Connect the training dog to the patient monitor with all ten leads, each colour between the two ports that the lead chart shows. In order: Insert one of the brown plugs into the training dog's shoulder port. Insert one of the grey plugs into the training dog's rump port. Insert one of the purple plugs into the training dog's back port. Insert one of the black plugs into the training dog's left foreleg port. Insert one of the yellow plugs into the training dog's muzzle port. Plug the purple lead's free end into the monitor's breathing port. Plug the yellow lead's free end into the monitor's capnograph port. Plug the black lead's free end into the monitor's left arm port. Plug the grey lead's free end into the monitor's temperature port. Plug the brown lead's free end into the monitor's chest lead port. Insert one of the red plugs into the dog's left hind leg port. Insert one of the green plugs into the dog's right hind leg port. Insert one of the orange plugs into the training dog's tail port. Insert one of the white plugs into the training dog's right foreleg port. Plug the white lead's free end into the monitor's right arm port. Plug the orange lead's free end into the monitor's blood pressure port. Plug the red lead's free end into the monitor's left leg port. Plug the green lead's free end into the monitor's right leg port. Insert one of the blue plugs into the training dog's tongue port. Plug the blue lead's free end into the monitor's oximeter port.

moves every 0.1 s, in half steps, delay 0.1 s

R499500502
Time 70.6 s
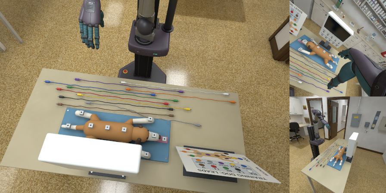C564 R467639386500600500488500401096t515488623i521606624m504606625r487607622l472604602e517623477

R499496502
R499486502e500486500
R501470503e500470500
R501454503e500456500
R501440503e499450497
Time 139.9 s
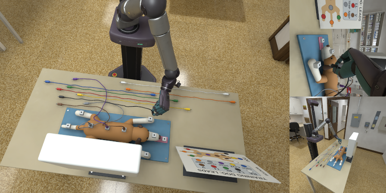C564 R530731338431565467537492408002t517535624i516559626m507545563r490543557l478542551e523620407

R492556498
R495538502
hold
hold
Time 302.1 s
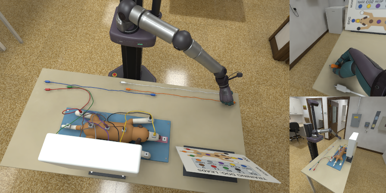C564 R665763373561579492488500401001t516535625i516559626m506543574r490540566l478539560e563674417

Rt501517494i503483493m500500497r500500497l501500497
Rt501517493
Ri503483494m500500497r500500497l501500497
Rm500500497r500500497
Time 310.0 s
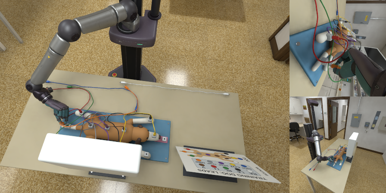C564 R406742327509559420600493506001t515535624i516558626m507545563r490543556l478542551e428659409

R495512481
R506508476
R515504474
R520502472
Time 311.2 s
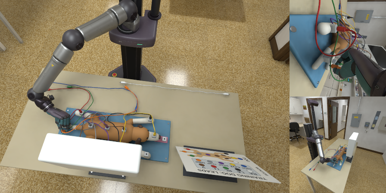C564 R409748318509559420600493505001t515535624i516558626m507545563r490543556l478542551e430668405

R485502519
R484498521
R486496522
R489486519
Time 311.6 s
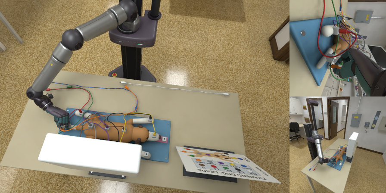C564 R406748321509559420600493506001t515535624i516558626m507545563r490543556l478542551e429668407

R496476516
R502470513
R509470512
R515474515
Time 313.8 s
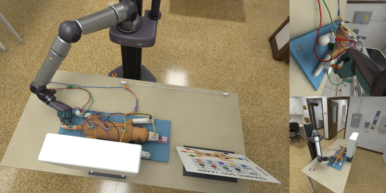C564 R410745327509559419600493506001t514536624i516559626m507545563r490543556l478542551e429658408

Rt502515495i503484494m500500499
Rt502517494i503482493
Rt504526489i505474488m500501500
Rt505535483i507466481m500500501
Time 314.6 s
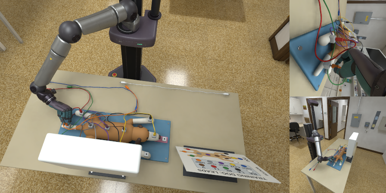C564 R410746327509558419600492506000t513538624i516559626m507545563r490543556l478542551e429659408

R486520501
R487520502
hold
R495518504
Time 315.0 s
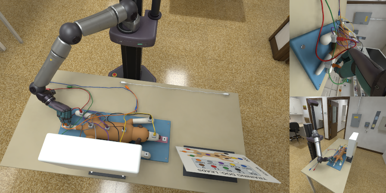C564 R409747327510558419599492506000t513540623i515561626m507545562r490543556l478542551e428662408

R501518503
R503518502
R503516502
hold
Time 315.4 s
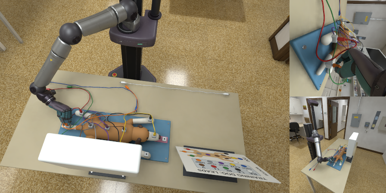C564 R409748327509558419600492506000t512540623i515561626m507545562r490543556l478542551e428662408

R501508503
hold
hold
hold
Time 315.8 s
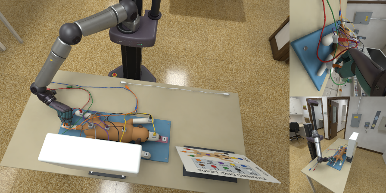C564 R410748327509558419600492506000t512540623i515561626m507545562r490543556l478542551e428661408

R500504500
R502498501
R502494501
R502492501
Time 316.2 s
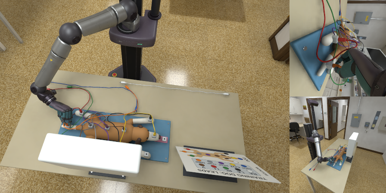C564 R410748327509559420600492506000t513540623i516561626m507545562r490543556l478542551e428661408

R502492501
Rt506529486i507464482
Rt505522491i505472488m500501499r499500499l500500499
R502494501t504521491m500501500
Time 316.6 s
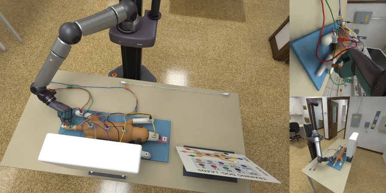C564 R410748327509559420600493506000t514539624i515560626m507545562r490543556l478542551e429660408

Rt505526489i506470486
Rt505530486i507467483l501500500
Rt504526488i506470486m500499501r500500501l501499501
Rt503513495i503484493m500500502r500500503l500500503
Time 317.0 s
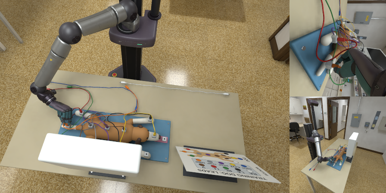C564 R410747327509559420600493506000t514538624i516560626m507545563r489543556l478542551e429660408

Rt501496499i500500498m500499506r501498507l501498506
Rt501490500i499506499m500499507l501498508
Rt500490501i499507500r500499504l501498506
Rt500491501i499507500r500500502
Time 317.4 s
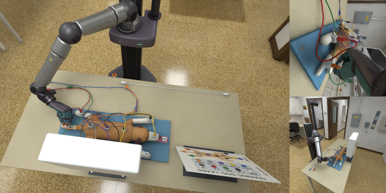C564 R410747327509559419600493506009t515530624i515564625m507544569r490541562l479539558e429659408

Rt500497500m499500502r500500502
Ri500502500m499500502r500500502
R503496511t500501500m500500502
R502488526m500500502r500499501
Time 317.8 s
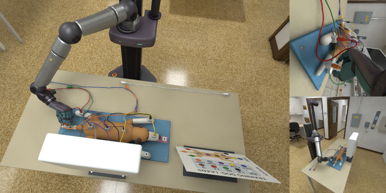C564 R410747327509559420600493506014t515527624i515568625m506544572r490541565l479539559e429659408

R500478541i500499500m500500502r500499501
R499470552m500500502
R498456561i500498500r500500501
R499436572m500500501e498422537
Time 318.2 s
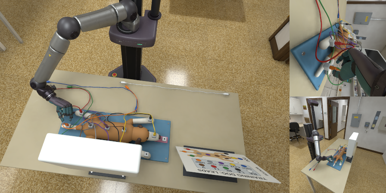C564 R409743334508559419600493505013t515527624i515568625m506544574r490540566l479539559e428652411

R505404569501500498500i500498500
R515370556502502497500
R529346539505504496500
R546338523507506492500
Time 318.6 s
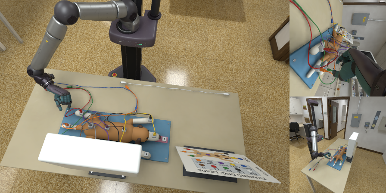C564 R411724344508559420600492504012t515527624i515566625m506543574r490540566l479539559e432633418

R581362520511510488500
R620408523519516483500
R654452528523522479500e589400533
R672478531525524475500e586414534
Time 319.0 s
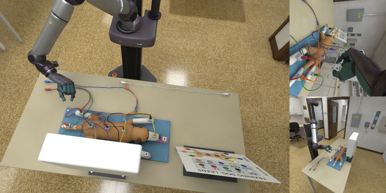C564 R427707347507566425598483494012t515527624i515566625m506544574r490540566l479539559e446614424

R679490533526526473500
R679494535526526473500
R678496534527526472500
R678496534529526473500
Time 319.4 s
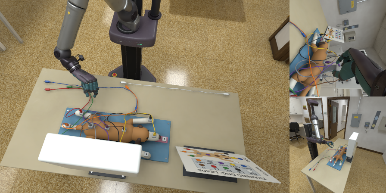C564 R457706353506575434593471476012t515527624i515566625m506544574r490540566l479539559e460602429

R676498533528526474500
R678498534528524474500
R677498536526524473500
R675496535526526473500
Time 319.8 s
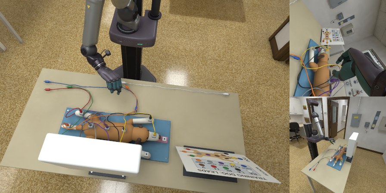C564 R490706359510584447581462455012t515527624i515566625m506544574r490540566l479539559e472595435

R675496535526526473500
R675496535526526473500
R673498534526526473500
R673498534526526473500
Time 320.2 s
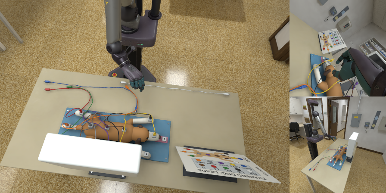C564 R516705363515589457569459440012t515527624i515566625m506544574r490540566l479539559e482592439

R673498534526526473500
R672498536528526474500
R672498536528526474500
R672498536529528473500
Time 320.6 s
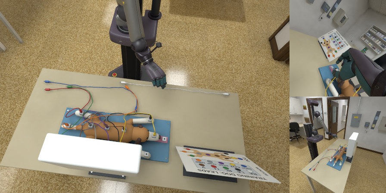C564 R545705369523592468553461425012t515527624i515566625m506544574r490540566l479539559e492591439

R672500536527528472500
R673498534526528473500
R672500536526528473500
R672498536526528473500
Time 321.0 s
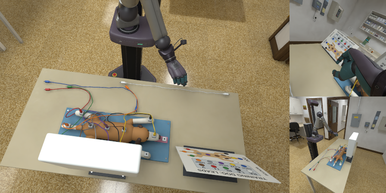C564 R574706374533592478534467412012t515527624i515566625m506544574r490540566l479539559e506594436

R670510535526526473500
R664530534526526473500
R656556532525524475500
R648578530524524477500
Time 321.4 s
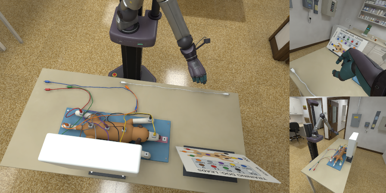C564 R603710380544589486516477404012t515527624i515566625m506544574r490540566l479539559e523601432

R642594528523524479500
R639602529522522478500
R637606530522522478500
R635608529522522478500
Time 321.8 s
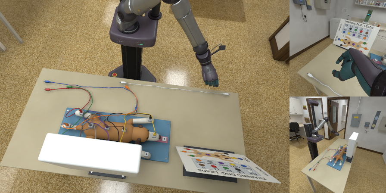C564 R627726385553584492502489401012t515527624i515566625m506544574r490540566l479539559e542618424

R626612524518520480500
R610620520514516483500
R582618513509512489500
R552606506
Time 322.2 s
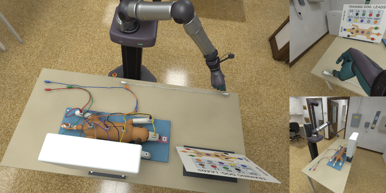C564 R647745388560580494491499400012t515527624i515566625m506544574r490540566l479539559e558640422

R527576501502502497500
R510542499
hold
hold
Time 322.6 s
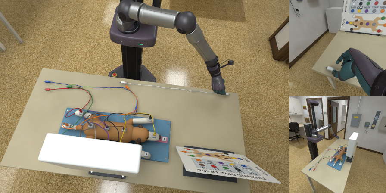C564 R651755388561579494490500400012t515527624i515566625m506544574r490540566l479539559e562650422

hold
hold
hold
R496498500
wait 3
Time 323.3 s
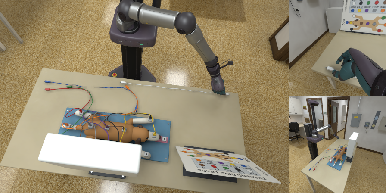C564 R651755388561579494490500400012t515527624i515566625m506544574r490540566l479539559e561650421

R507514504500504500500
R516528504500508500500
R520536504
R520532502
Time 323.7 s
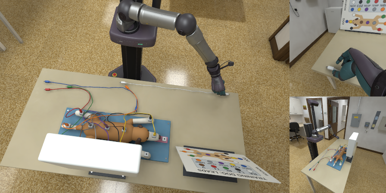C564 R653759388561579492487500401012t515527624i515566625m506544574r490540566l479539559e564654422

R519528499
R519524499
R512518500
hold
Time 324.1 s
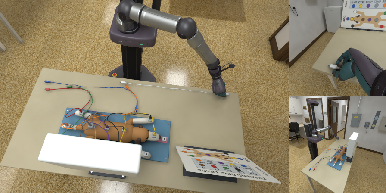C564 R656763388561579492487500401012t516528624i515566625m506544574r490540566l479539559e565660423

hold
Rt499500500
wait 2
Rt499504500i500496500
hold
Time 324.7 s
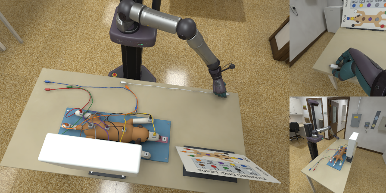C564 R656763388561579492487500401011t516528624i515566625m506544574r490540566l479539559e565660423

Rt499504500i500496500
Rt499504500i500495500
Rt498504500i500495500
Rt498505500i500495500
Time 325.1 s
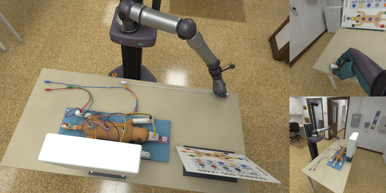C564 R656763388561579492487500401005t516532625i516560626m506544574r490540566l479539559e566661423

Rt499505500i501494500
Rt499502499i500498499
Rt499507497i501492497m500500499r500500499l500500499
R499504502500500500500t500514495i502486495m500500497r500500497l500500497
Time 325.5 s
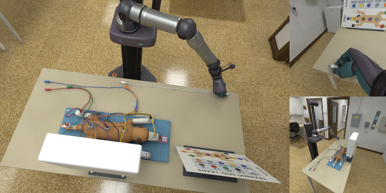C564 R656763388561579492487500401003t517533625i516558625m506544574r490540566l479539559e566661423

Rt500518494i503483494l501500497
Ri503484494m500500497r500500497
Rt500518494m500500497r500500497l501501498
Rm500500497l501501498
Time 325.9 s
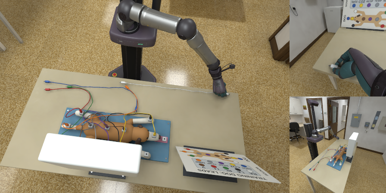C564 R656763388561579492487500401001t517534624i516557625m506544570r490540562l479540556e566661423

Rm500500497r500500497l500500498
Rm500500497r500500497l500500498
R496496503
R496484503m500500497r500501497l500501498
R497468501
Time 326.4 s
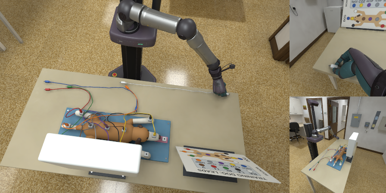C564 R656763388561579492487500401001t516535624i517557626m506544566r490541558l479540553e565660423

R497446501t500512496i501489496m500500497l500501498
R484432491500500504500t501508498i501493498m500501498r499501499
R465420476500500512500
R440426455500500521500r499502499
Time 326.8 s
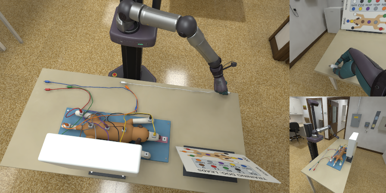C564 R655755387560580492487500401002t516534624i516558626m506545563r490542557l478541551e562652422

R418442438500498530500t501508498i501492497r500501500
R402462425501498535500
R395472421500498537500
R392476419501498539500
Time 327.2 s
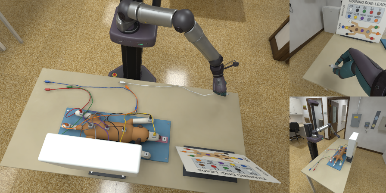C564 R642746376546588492487498401002t516534625i516558626m506545563r490543556l478541551e554641416

R392478419501498539500
R392478419501498539500
R393480420499496538500
R393480420499496538500
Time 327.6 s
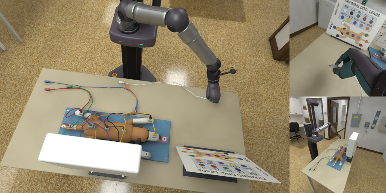C564 R623743363526596493489496401002t516534625i516558626m506545563r490543556l478541551e545636410

R393480420499498538500
R394480419501498539500
R394480419501498539500
R392480418501498539500
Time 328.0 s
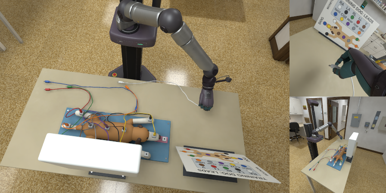C564 R605741349504600493492493401002t516534625i516558626m506545563r490543556l478541551e537634405

R392480419499498538500e472500480
R392480419499498538500e476504482
R393480420499498538500
R393482420499498538500t502508498
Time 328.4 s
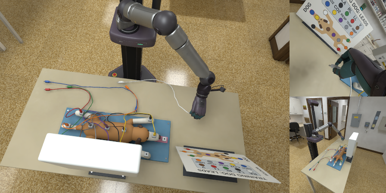C564 R587738335483598493495492400002t516534625i516558625m506545563r490543556l478541551e533634401

R393482420499498538500t502509497i501492497
R393482420499498538500
R392482419499498538500t500510497i501491497
R392484419499498538500t500511496i501489496
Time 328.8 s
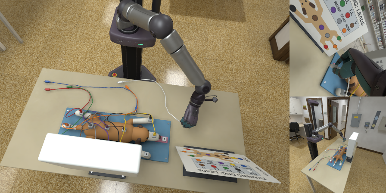C564 R568735321461592493498491400002t518535624i516558625m507545563r490543556l478541551e529637398

R392484419499498538500t500513496i502487496
R393484420499498538500t500514495i502486495r500501499
R393484420500498537500t501516495i503484494
R392484419499498538500t500517494i503483493l500501500
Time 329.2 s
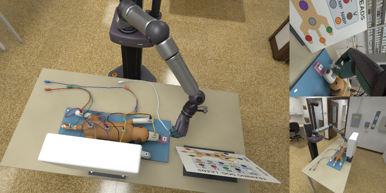C564 R550732307442581492501492400001t518535624i516558625m507545563r490543556l478541551e526643394

R392484419499498538500
R394494423499498538500
R398512428500498537500
R417536443501498528500
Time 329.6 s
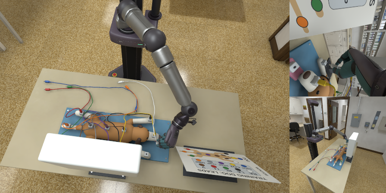C564 R532730294426567492504492400001t518535624i516557625m507545563r490543556l478542551e523652389

R447556464499498518500
R475554484
R490536497t500515495i503485494
Rt499510497i501490497m500500499
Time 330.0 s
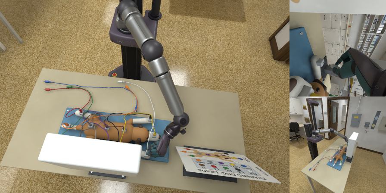C564 R523738287420559492505493400001t518535624i516557625m507545563r490543556l478542551e523663387

Rt499507498i501493498
Rm500500501
Ri501492497m500500501r500499500
Rl500499501
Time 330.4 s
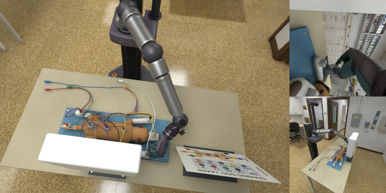C564 R523739287420559491506493400002t517535624i516558626m507545563r490543556l478542551e523663387

hold
hold
R498498503
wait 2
R501506503
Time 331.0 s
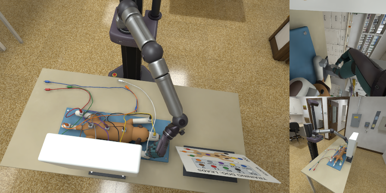C564 R523739288420559491506493400002t517535624i516558625m507545563r490543556l478541552e523663387

R502516501
R502520501
R502518501
R499512502
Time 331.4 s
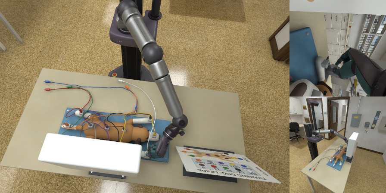C564 R523742287420559491505493400002t517535624i516558625m507545563r490543556l478541552e524666387

R499510502
R498508503
Ri502491497
Rt501510497i502489497
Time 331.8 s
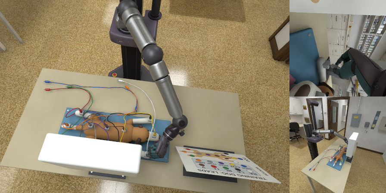C564 R524743287420559491505493400002t516535624i516558625m507545563r490543556l478541552e524668387

Rt501512496i502487496l501501499
Rt501513496i502486495r500501500
Rt502515495i503484494m500500499
Rt503524490i505475488m500500501l500500501
